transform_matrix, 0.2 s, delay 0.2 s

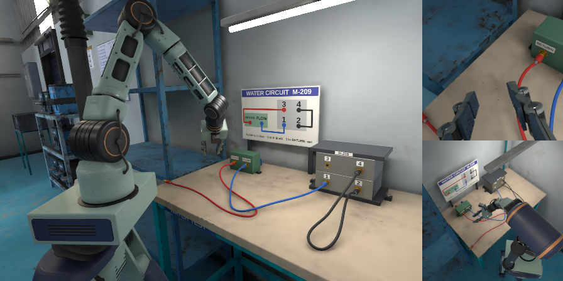R 253 453 152, -18 67 -72, 97 26 0, 46. Camera 382 -559 426, -12 97 -22, 99 11 -6
matrix: -0.189 0.965 -0.181 0.253 0.696 0.262 0.669 0.453 0.693 0.000 -0.721 0.152; gripper: 0.046

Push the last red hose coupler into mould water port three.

matrix: -0.397 0.838 -0.375 0.213 0.608 0.546 0.576 0.437 0.688 0.001 -0.726 0.140
